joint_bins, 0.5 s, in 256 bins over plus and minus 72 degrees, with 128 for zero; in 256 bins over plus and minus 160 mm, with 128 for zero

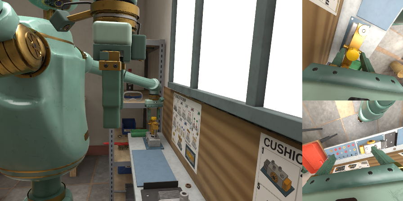R joints 17 137 -17 130 150 -76 39, 277 -401 414, 0 0 -100, 0 100 0, 110. L joints 69 68 -81 71 111 -88 132, 455 534 165, 1 0 -100, -97 -22 -1, 47. Torso joints 436. Base. Camera 299 -715 480, 11 98 -16, 99 -10 3

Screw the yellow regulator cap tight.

128 128 128 128 128 128 128 255 129 128 127 127 128 127 149 109 128 128 128 128
